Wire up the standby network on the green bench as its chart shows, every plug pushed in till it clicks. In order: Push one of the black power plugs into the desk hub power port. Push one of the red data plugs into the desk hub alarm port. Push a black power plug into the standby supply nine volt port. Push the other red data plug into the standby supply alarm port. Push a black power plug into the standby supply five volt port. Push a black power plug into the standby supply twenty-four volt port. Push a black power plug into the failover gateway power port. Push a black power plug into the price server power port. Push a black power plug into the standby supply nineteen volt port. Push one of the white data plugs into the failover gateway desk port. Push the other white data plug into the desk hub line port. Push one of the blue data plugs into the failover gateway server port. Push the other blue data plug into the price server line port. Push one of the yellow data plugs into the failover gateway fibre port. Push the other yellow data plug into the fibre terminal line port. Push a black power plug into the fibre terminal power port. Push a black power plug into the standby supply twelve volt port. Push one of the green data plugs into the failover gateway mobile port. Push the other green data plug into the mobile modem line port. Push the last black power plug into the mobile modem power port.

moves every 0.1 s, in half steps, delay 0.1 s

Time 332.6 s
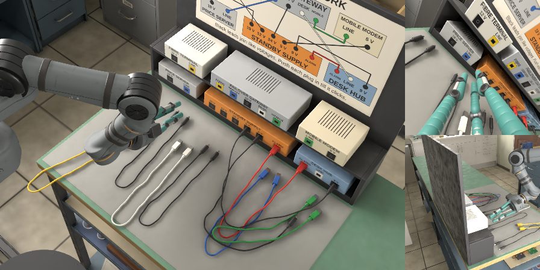C553 R490795497560534573521406527025e473717442

R528500414
R528500414500498500500
R528500414
R526502413499498502500
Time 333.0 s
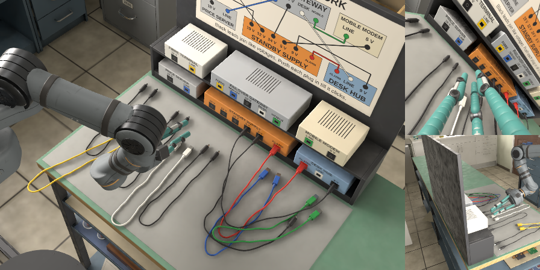C553 R497795476559534573521406526025e475716412

R526512419
R523522431499498502500
R515530458
R506532483
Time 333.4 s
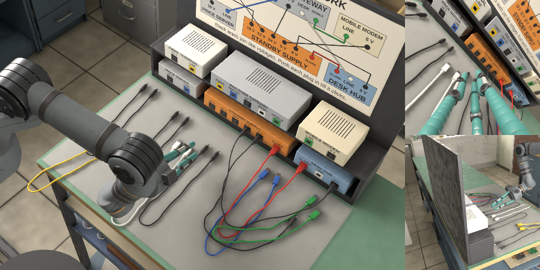C553 R501799462558534574521406527025e474716399

R502522496
R500510500
hold
hold
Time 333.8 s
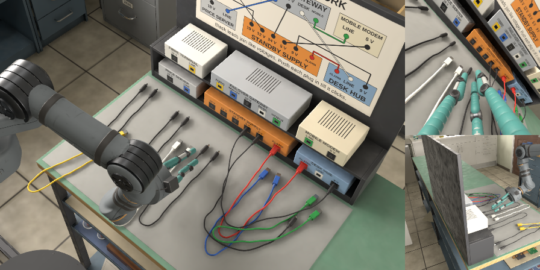C553 R501803461558534574521406527025e473720397

hold
R500500500
R502500501
R506500507
R510500516
R513500519
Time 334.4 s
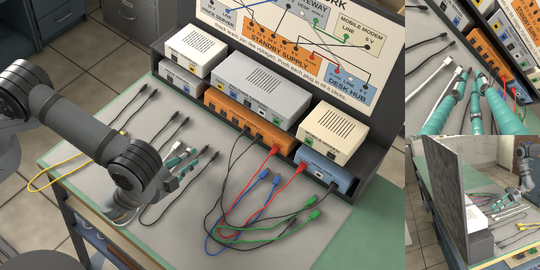C553 R502803462558535574521406527025e474720400

R514500517
R512500517
R512500517
R514500517501500498500
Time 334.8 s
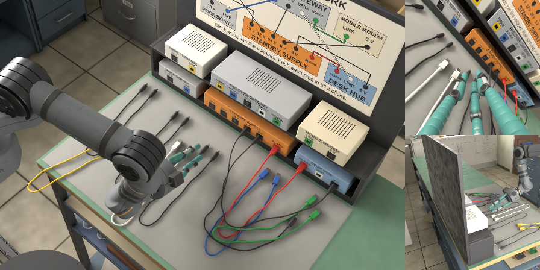C553 R505803466558535574521406527025e476719405

R514500517
R512502517
R512502517
R512504517
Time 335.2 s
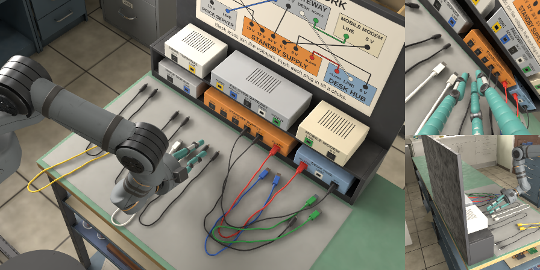C553 R508803469558534574521406527025e476720409

R510508516
R508514512
R506520507
R505522504
